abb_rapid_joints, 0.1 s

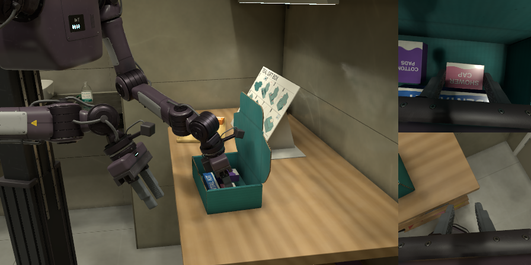R joints -30 37 -19 128 2 -62 39, 372 -204 138, 51 -1 -86, 0 -100 1, 36. L joints 11 7 -42 78 17 -73 49, 498 73 29, 30 13 -94, 39 -92 0, 65. Torso joints 932. Base. Camera 641 -886 556, -22 91 -34, 98 22 -3
T_ROB_R: MoveAbsJ [-29.8,36.7,-18.8,128.2,1.9,-61.8,38.7], vmax, fine, tool0;
T_ROB_R: g_MoveTo 36.1;
T_ROB_L: MoveAbsJ [11.3,6.8,-41.7,77.6,16.5,-72.6,48.6], vmax, fine, tool0;
T_ROB_L: g_MoveTo 64.8;
Set_torso [932.2];
Set_base [0.0,0.0,0.0];

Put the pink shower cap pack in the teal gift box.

T_ROB_L: MoveAbsJ [11.3,6.9,-41.8,78.3,16.6,-73.2,48.5], vmax, fine, tool0;
T_ROB_L: g_MoveTo 61.1;
Set_base [0.0,0.1,0.0];
